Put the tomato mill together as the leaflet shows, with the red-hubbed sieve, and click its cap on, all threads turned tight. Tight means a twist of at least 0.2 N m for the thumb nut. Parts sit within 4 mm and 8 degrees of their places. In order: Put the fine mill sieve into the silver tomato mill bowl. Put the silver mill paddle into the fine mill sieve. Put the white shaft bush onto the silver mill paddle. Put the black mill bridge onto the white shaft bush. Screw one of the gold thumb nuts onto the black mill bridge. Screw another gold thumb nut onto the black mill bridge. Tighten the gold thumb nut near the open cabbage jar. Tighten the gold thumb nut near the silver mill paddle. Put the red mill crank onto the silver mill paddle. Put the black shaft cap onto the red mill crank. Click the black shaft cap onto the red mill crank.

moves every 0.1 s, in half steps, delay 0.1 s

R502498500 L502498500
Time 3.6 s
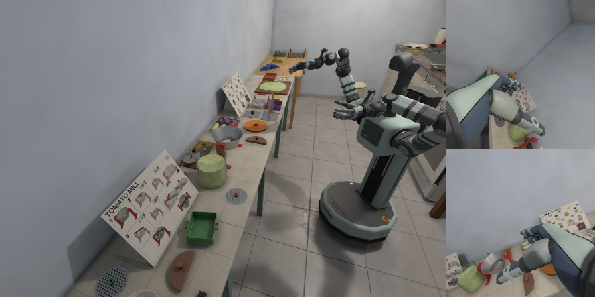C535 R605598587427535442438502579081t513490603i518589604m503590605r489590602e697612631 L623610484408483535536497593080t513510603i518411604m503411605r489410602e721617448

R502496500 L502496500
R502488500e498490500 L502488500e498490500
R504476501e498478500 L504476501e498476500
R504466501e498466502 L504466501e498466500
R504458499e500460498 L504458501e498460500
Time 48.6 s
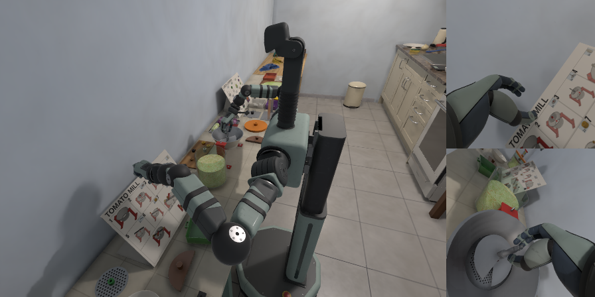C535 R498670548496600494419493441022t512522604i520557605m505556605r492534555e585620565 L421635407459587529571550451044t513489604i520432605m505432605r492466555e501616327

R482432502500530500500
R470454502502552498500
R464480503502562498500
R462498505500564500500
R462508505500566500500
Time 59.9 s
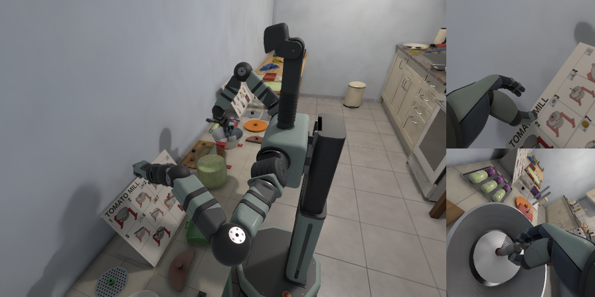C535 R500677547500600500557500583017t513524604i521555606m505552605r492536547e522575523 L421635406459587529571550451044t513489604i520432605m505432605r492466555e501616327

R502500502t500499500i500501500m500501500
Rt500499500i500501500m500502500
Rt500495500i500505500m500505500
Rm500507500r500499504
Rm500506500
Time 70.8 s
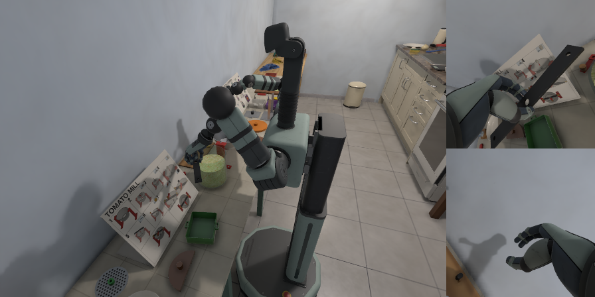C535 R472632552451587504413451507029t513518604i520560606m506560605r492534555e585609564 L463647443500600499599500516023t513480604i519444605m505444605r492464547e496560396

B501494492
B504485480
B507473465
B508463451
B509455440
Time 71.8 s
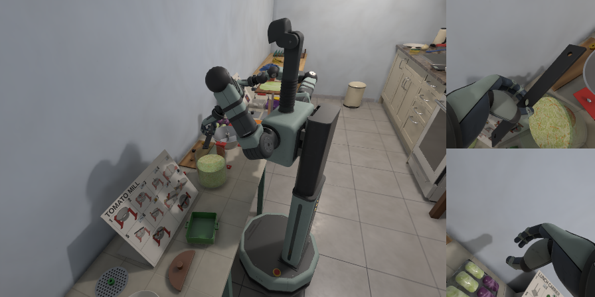C535 R529632617455587521422450538029t513518604i520560606m506560605r492534555e639609588 L482647519500600499598500480023t512479604i519444605m505444606r492464547e497560463

Lt502484496m500508497 B509458443
B508466453
B506475466
B503486482
hold
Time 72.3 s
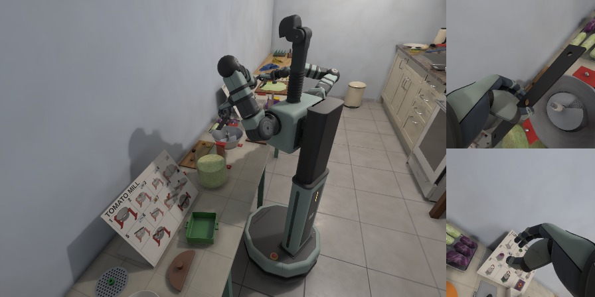C535 R560632637459587527428450549029t513518604i520560606m506560605r492534555e664609592 L499647547499600499594500466023t512479604i519444605m505444606r492464547e504560489

hold
hold
hold
hold
hold
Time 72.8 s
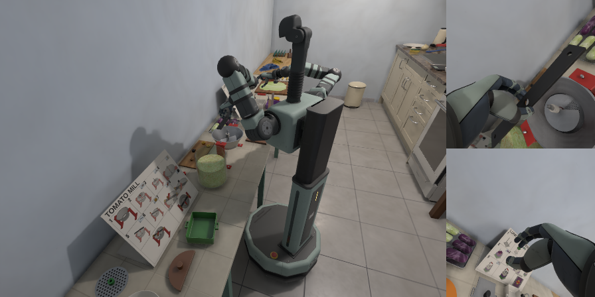C535 R559632637459587528428451549029t513518604i520560606m506560605r492534555e664609592 L498647547500600499594500465023t512479604i519444605m505444606r492464547e505560490

hold
hold
hold
Lt503484496
L500508498
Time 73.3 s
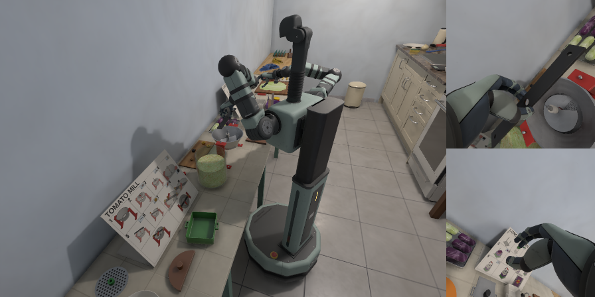C535 R560632637459587528428450549029t513518604i520560606m506560605r492534555e664609592 L499647547500600499594500465023t512479604i519444605m505444606r492464547e504560490

L497528496500502500500
L493548495502502500500
L493562493
L495562495
L497548496
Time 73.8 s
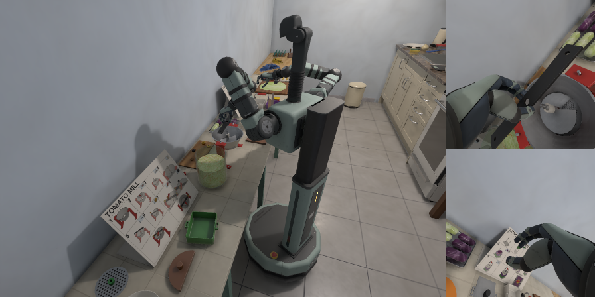C535 R560632637459587528428451549029t513518604i520560606m506560605r492534555e664609592 L497660547500600500593500464023t514479605i519444605m505444606r492464547e502565498

L502530498
L502512498500502500500
hold
L499498496
hold
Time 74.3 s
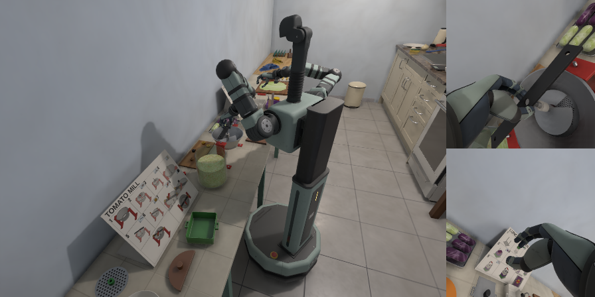C535 R560632637459587528428450549029t513518604i520560606m506560605r492534555e664609592 L497664547500600500593500464023t514479605i519444605m505444606r492464547e501567501

L500502498t500484496
L502508500500502500500
L502512500498504502500
L502514500
L500514498
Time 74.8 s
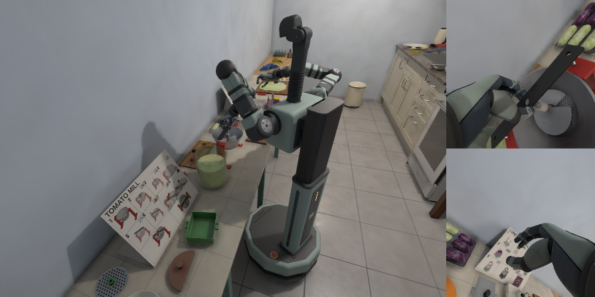C535 R560632637459587528428450549029t513518604i520560606m506560605r492534555e664609592 L498666547499600499592501462023t513479605i519444605m505444606r492464547e502568503

L499512496
L499508496
L499504496
hold
hold
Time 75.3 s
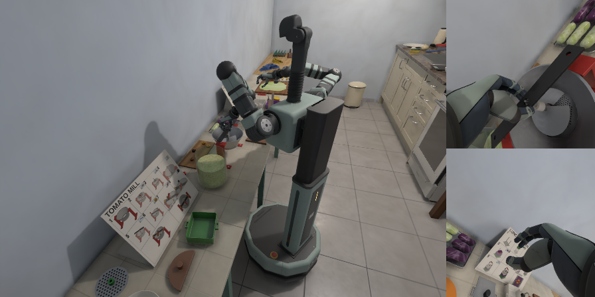C535 R560632637459587528428450549029t513518604i520560606m506560605r492534555e664609592 L497668547499600499592501462023t513479605i519444605m505444606r492464547e502569505

L502500498500498498500
hold
L502502498500498500500
L502502498500498500500
L500504498
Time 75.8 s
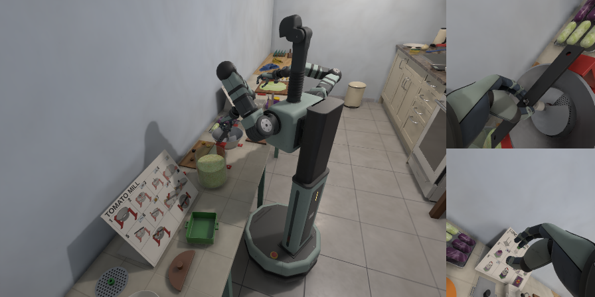C535 R560632637459587528428450549029t513518604i520560606m506560605r492534555e664609592 L498669547499600499593500463023t513479605i519444605m505444606r492464547e502569505

L500504498
L499504496
L499504496
hold
hold
